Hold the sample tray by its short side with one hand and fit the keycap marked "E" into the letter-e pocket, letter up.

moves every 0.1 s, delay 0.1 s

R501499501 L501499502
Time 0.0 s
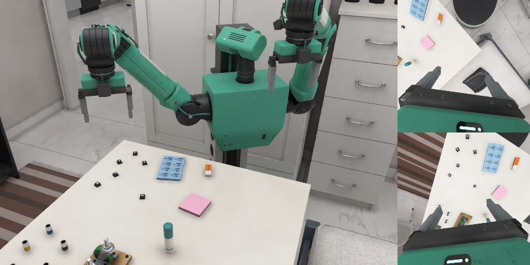C531 R436620466499600500598501521110e425591555 L564599468500600500598500521110e602581545

L496503502501498501500
L489508501502495503500e503506491
L478516501505492507500e508510484
L469524501507488510500e511514478
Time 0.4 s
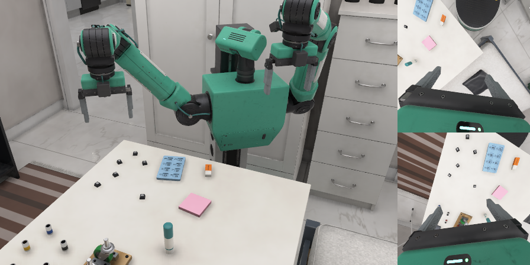C531 R436620466500600500598500521110e425591555 L558603468495600504596504528110e604582542

L461529502509485511500e508515478
L456531502509484513500e503513482
L454532502509483513500e499511486
L455532502510483513485e498511487
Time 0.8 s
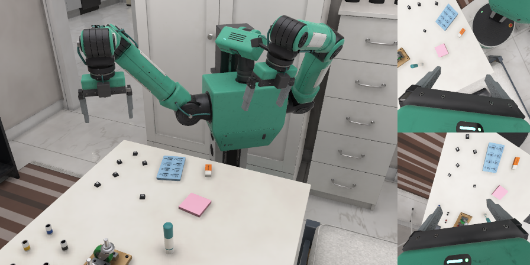C531 R436620466500600500598501521110e425591555 L543614468478597513587513548110e606586536

L455532501510483514500e499510487
L455532500510483514480e499511488
L454532500510483514500e498512487
L454531500509483514487e497512487
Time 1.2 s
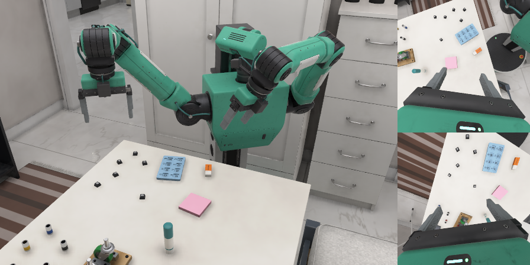C531 R436620466500600500598501521110e425591555 L523628468456588519569519570082e605590531

L455531500509482514500e497512487
L455531499510482514486e495513487
R501498502 L455531498510483514500
L455530498509483513487
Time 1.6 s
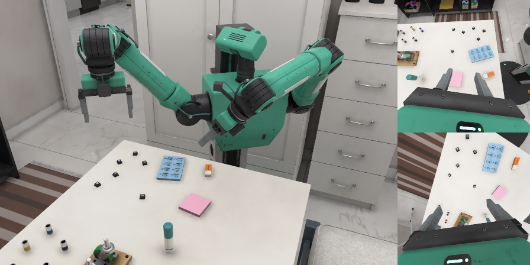C531 R436620466500600500598501521110e425591555 L503642467436574518545518588055e604595526

L456531498509482513500
L456531498509482514500e489520484
L468523498507487510500e494521484
L486510499e505522483
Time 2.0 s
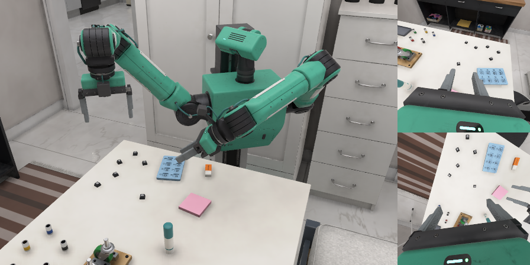C531 R436620466500600500598501521110e425591555 L484655466420559509519510598042e600603519

L499500500500498502500e514522483
Le515522483
Le512524483
Le509525484
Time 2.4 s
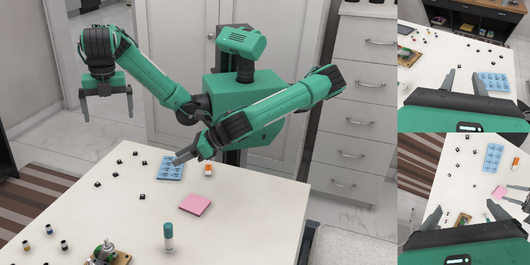C531 R436620466499600500598501521110e425591555 L482656466418557508515509598042e605611513

L500500501e508527485
Le507528485
Le506529486
Le504531486
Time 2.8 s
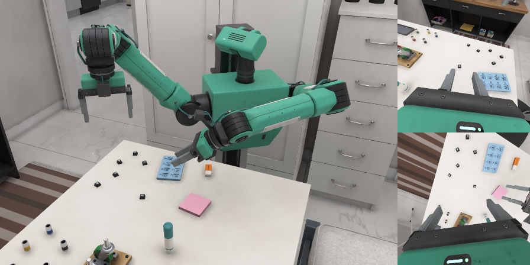C531 R436620466500600500598500521110e425591555 L482657466418557507515509598042e610625505

L500499502e503533487
L498500501500500501490e499533488
L484511500503494505500e494529491
L468524498507488509500
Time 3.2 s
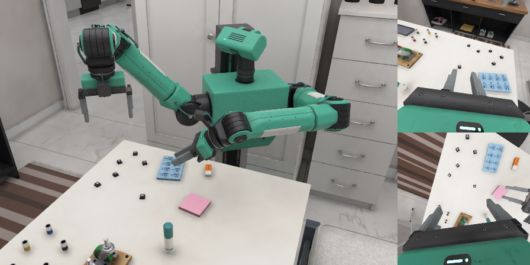C531 R436620466500600500598501521110e425591555 L481657466417556507514509599032e611635501

L462529499507488509500
L465528499505491507500
L468530499502495504500
L469532499
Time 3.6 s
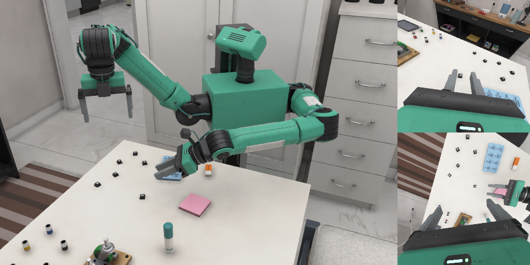C531 R436620466500600500598500521110e425591555 L466670465411546499498500600032e603643499

L476527500
L484519501
L493509501
hold
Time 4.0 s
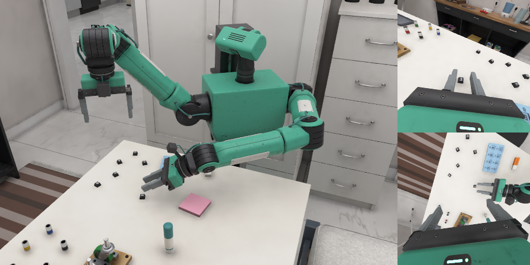C531 R436620466500600500598501521110e425591555 L456680465411546498498500600032e593651499

L501499500
hold
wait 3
L501498502
L502498502
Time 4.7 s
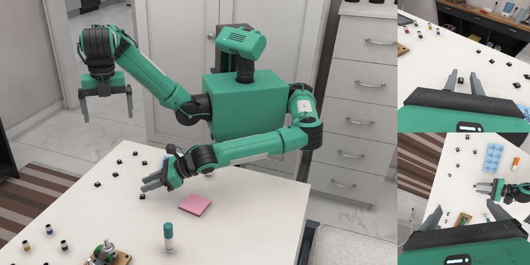C531 R436620466500600500598501521110e425591555 L456681464411546498498500600032e592652499

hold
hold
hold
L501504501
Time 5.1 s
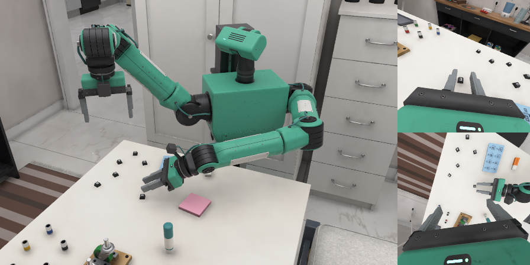C531 R436620466500600500598500521110e425591555 L456681465411546498498500600032e593652499

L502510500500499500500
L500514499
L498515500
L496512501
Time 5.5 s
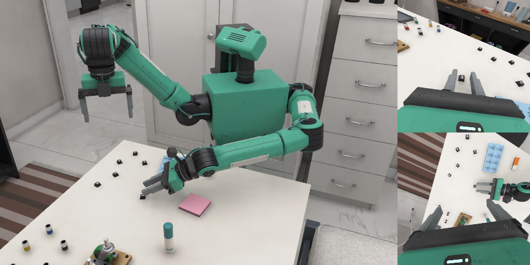C531 R436620466500600500598501521110e425591555 L456685464411546497497500600032e592655499

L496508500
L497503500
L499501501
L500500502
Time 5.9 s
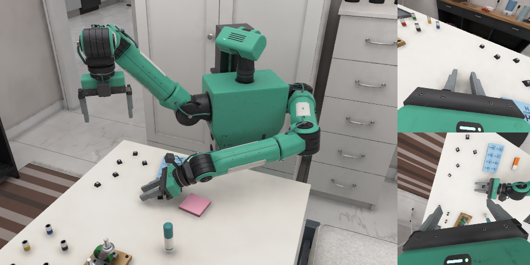C531 R436620466500600500598500521110e425591555 L454689464411546497497500600032e590657499

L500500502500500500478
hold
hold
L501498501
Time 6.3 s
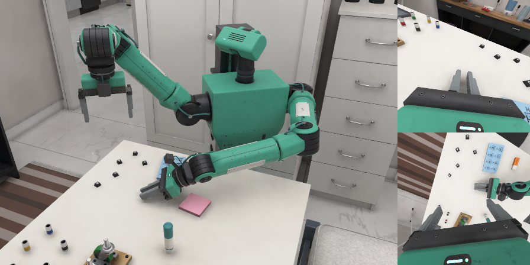C531 R436620466500600500598501521110e425591555 L454689464411546497497500600010e590657499

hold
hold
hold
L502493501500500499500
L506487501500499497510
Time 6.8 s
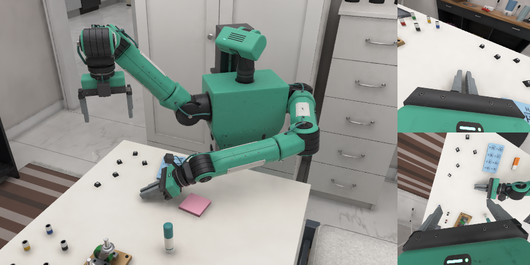C531 R436620466500600500598500521110e425591555 L454688464412547497497500600010e590656499

L514483501500499491500
L522484502501499485521
L529488502501499483500
L532493501501499483500
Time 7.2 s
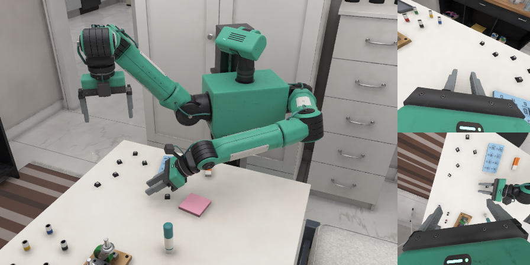C531 R436620466500600500598500521110e425591555 L463682464422562496495500600032e592641501

L529497501501499485500
L522498502500499488500
L512499501
L505499500500500498500
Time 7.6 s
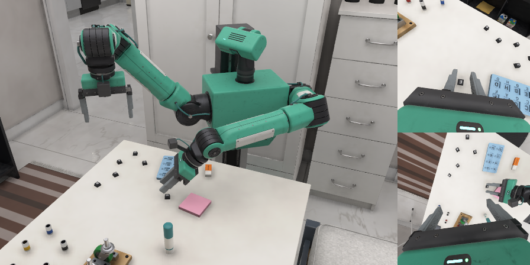C531 R436620466500600500598500521110e425591555 L472682464433574496494500600032e594632504

hold
hold
hold
L504504502
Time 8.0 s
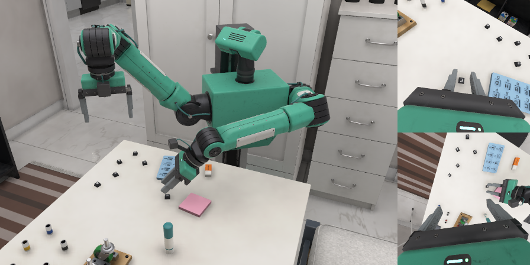C531 R436620466500600500598500521110e425591555 L472682464433574496494500600032e594633504

L508510501
R501499501 L508513500
L504514500500499500500
L500511501
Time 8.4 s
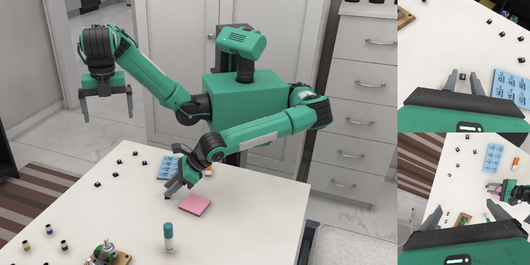C531 R436620466500600500598501521110e425591555 L475687464433574496494500600032e597634503

L497508502
L498504501
L499501501
hold
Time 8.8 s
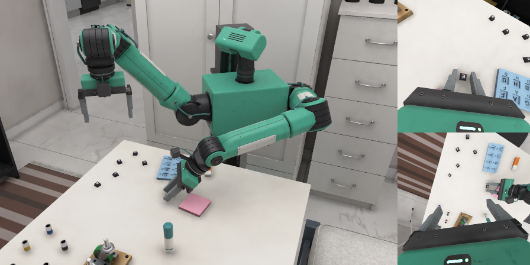C531 R436620466500600500598500521110e425591555 L474690464433574495493500600032e596636502

L500499501500500500497
L501499501500500500496
hold
L501498501500500500497
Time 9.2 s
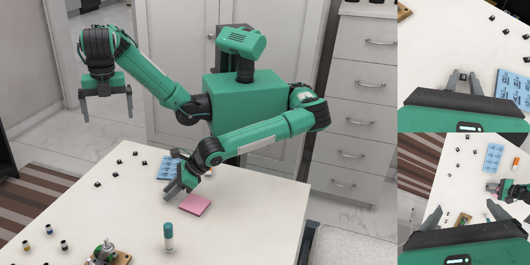C531 R436620466500600500598500521110e425591555 L473690464433574496493500600028e596636502

hold
L500499501500500500497
hold
L501499501500500500497
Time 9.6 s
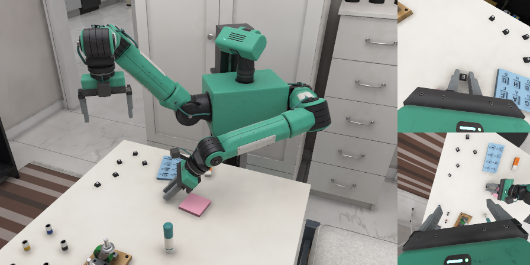C531 R436620466500600500598501521110e425591555 L473690464434575496493499600022e596636502

hold
L501499501499500500497
hold
L501499501500500500497
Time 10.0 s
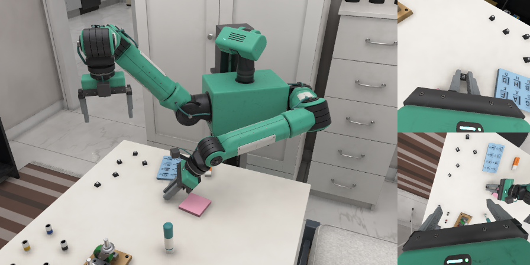C531 R436620466500600500598501521110e425591555 L473690464434575495493500600016e596636502

hold
hold
L500499501500500500496
L500499502500500500509
hold
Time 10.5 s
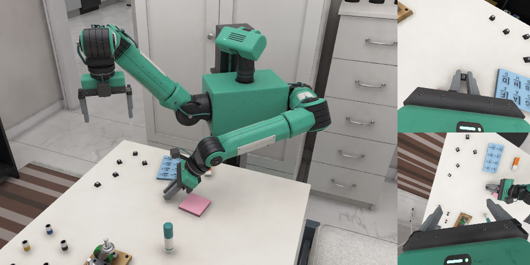C531 R436620466500600500598501521110e425591555 L473690464434575496493500600015e595636502

L501499501
hold
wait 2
R506506503501501500494e495506495 L501491501
R511514506504502500500e490510493 L500483504500501500500e499492503
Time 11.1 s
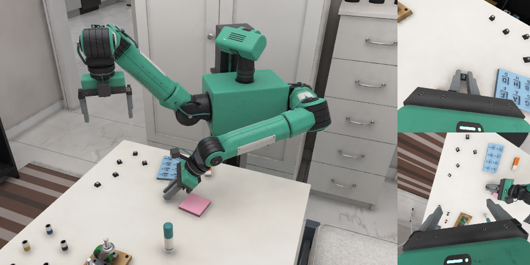C531 R436620466500600500598501521109e425591555 L473690464434575496493500600016e595636502

R518525509507504501500e493508492 L500479516500502500500e501485505
R524532511508506501500e499502493 L500480530500504500500
R530538513510507500500e503500492 L500486542499505500500
R531540514511507500500e498505486 L500493549500505500500
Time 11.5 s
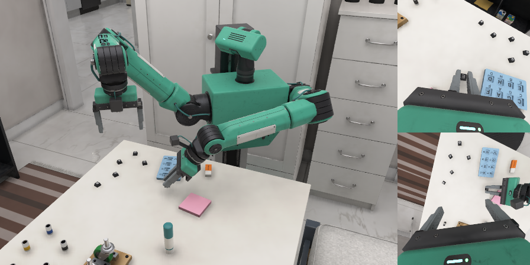C531 R445632469499599510599500514104e422594553 L473682472434575498497500600016e597630504

R531542513511507500500e494511481 L499498552500505500500
R530542513511507500500e498508480 L499499552500505500500
R530541514511507500500e503505480 L499500552501505500500
R531540514510507500500e498511476 L500499552501505500500
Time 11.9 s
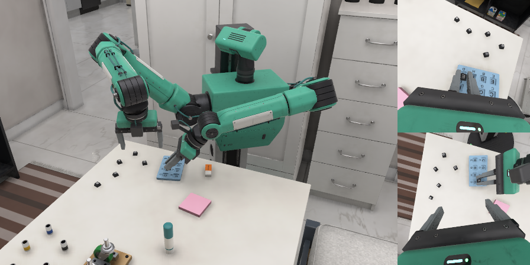C531 R458651474501596527600499503104e422596546 L473681494434575502504500600016e599620508

R530541514510507500500e498513475 L500501549500505500500
R527542515511507500500e501511475 L499504543500504500500
R523541517510507500500e495518476 L500508529501503500500
R518538517508506500500e491520480 L501510516
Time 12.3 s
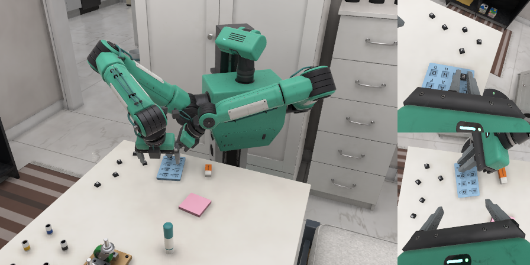C531 R470669480503591542600500493104e422600537 L472683513434575507510500599016e598613513

R510530514504503500500 L500507507500501500500
R505519511 L500502503
R502509508500500499500
hold
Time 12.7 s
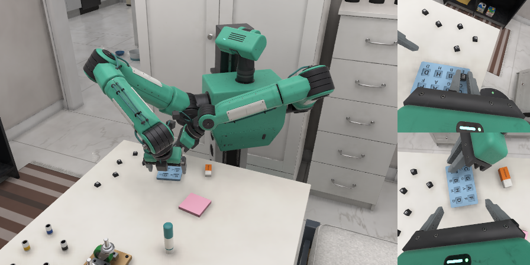C531 R474681485505588546599501489104e419605532 L472685516434575508511500599016e597612513

hold
hold
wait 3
R501498501 L501499501
R501498502
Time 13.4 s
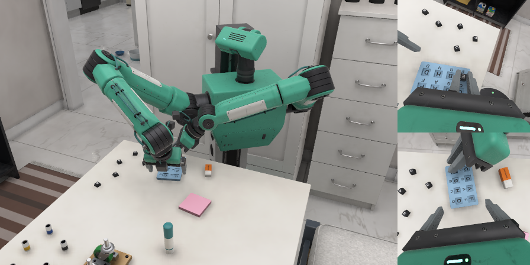C531 R474682485505588547599500489104e419606532 L472685515434575508511500599016e597612513

R501498502
hold
hold
R500504503
R500510505
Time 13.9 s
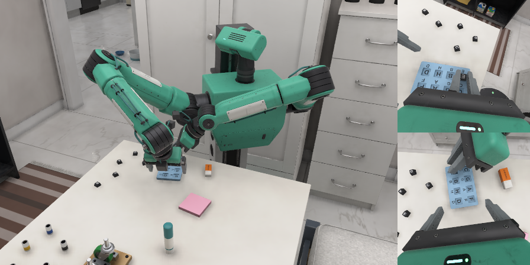C531 R474681486505588546599500489104e419606532 L472685515434575508511500599016e597612513

R501515507
R501516507
R501512506
R501507505
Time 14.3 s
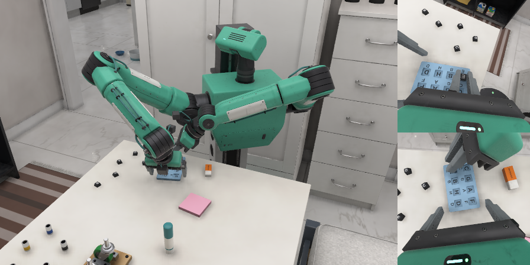C531 R474688488505588547599500489104e417608531 L472685515434575508511500599016e597612513

R501504504
hold
hold
R501499501500500500473
